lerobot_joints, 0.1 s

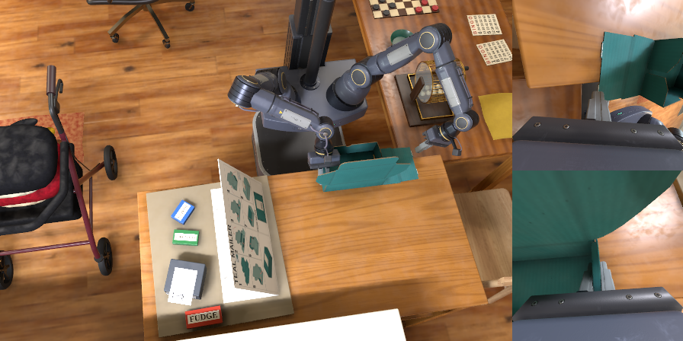R joints 11 34 54 110 -82 61 81, 498 -61 876, 57 0 -82, 0 -100 0, 9. L joints 32 16 9 90 7 77 -25, 419 331 883, 2 -49 -87, -1 -87 49, 0. Torso joints 359. Base. Camera 1148 -443 2575, -39 7 -92, 14 99 2
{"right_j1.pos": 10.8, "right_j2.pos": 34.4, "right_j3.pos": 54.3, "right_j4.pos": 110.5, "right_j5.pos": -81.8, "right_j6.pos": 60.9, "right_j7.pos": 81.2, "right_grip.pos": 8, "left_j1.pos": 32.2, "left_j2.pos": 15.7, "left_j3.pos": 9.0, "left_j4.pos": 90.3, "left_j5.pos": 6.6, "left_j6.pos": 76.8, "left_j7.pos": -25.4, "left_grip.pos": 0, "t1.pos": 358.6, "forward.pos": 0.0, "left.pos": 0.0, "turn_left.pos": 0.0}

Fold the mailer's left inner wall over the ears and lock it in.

{"right_j1.pos": 10.7, "right_j2.pos": 34.9, "right_j3.pos": 53.8, "right_j4.pos": 110.7, "right_j5.pos": -82.5, "right_j6.pos": 60.7, "right_j7.pos": 81.7, "right_grip.pos": 6, "left_j1.pos": 34.0, "left_j2.pos": 19.1, "left_j3.pos": 7.8, "left_j4.pos": 92.3, "left_j5.pos": 6.4, "left_j6.pos": 73.1, "left_j7.pos": -28.8, "left_grip.pos": 0, "t1.pos": 358.2, "forward.pos": 0.0, "left.pos": 0.1, "turn_left.pos": 0.0}
